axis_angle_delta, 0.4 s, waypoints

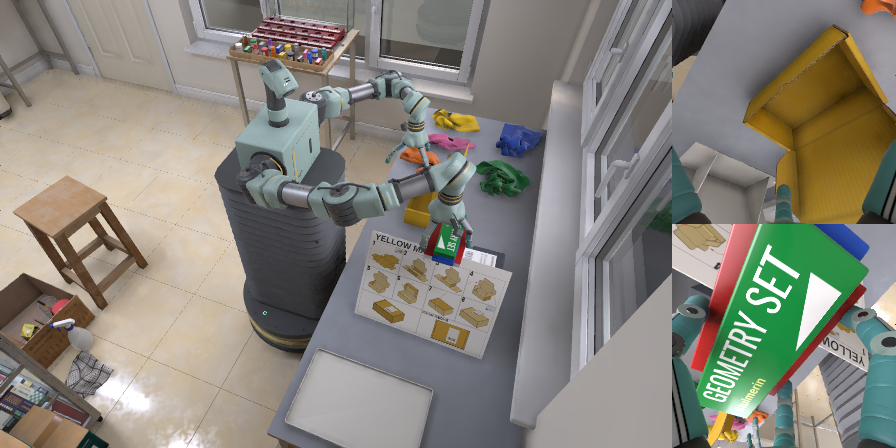R 617 -204 1099, 0 -1 -100, -100 2 0, 119, tips 0 -78 146, 53 32 149, -53 32 149. L 439 263 939, 10 -11 -99, 29 95 -8, 142, tips 0 102 133, 88 -51 134, -88 -51 134. Base. Camera 656 -1034 2036, -26 61 -75, 93 36 -3

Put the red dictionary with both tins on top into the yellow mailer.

right position: 0.0 0.1 0.2; rotation: -0.22 -0.97 -0.01 0.2; gripper: 10.4; thumb: 0.0 2.7 0.4; index: -0.3 -1.7 0.0; middle: 0.4 -1.8 0.0
left position: -0.1 0.1 0.0; rotation: -0.95 0.30 -0.10 0.1; thumb: 0.0 0.0 0.0; index: 0.0 0.0 0.0; middle: 0.0 0.0 0.0
base: -0.1 11.2 0.2
